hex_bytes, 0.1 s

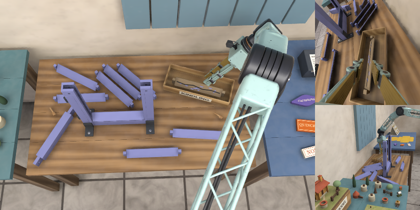R 240 1325 662, -58 79 -21, 26 42 87, 30. Camera 1428, 0 93 37, 100 0 0

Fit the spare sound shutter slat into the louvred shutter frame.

7DC76B7DE87C7DA7FDE89
